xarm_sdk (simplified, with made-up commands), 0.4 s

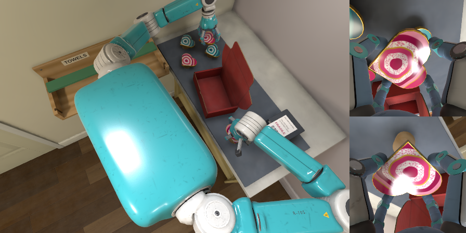R 347 -126 116, 26 9 -96, 2 99 10, 74, tips 0 -45 123, 44 0 123, 0 42 123, -41 0 123. L 552 346 111, 9 -21 -97, 94 33 1, 73, tips 0 44 123, 44 0 123, 0 -43 123, -43 0 123. Base. Camera 5 -165 830, 20 31 -93, 84 -54 1
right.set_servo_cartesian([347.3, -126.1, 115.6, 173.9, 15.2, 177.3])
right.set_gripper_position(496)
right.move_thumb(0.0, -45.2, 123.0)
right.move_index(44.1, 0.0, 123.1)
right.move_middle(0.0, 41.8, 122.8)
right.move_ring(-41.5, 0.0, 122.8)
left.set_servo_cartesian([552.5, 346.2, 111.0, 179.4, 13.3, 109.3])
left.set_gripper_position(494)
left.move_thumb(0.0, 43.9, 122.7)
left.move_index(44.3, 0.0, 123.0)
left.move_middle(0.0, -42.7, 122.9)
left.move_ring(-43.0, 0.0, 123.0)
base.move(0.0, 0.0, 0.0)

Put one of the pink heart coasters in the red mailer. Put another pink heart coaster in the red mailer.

right.set_servo_cartesian([330.7, -104.8, 118.6, 177.4, 20.4, 194.4])
right.set_gripper_position(397)
right.move_thumb(0.0, -33.9, 121.2)
right.move_index(25.8, 0.0, 120.0)
right.move_middle(0.0, 24.9, 119.9)
right.move_ring(-24.5, 0.0, 119.2)
left.set_servo_cartesian([483.9, 275.8, 109.4, 180.8, 16.3, 113.9])
left.set_gripper_position(395)
left.move_thumb(0.0, 33.5, 121.0)
left.move_index(25.3, -2.0, 120.0)
left.move_middle(1.0, -22.7, 118.9)
left.move_ring(-26.0, -2.0, 120.0)
